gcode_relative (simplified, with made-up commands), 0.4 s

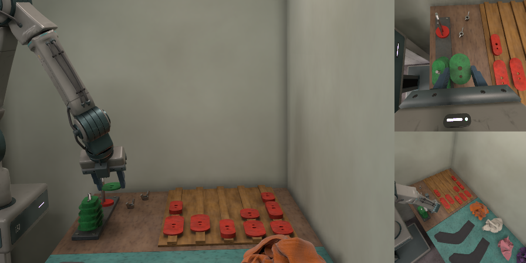R 401 19 128, 6 58 -81, 100 -1 7, 51. Base. Camera 648 -1321 478, -1 99 -16, 100 0 -3

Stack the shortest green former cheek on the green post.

G91 G1 X-44.9 Y-2.0 Z-3.0 A0.0 B0.0 C0.0 S42.4
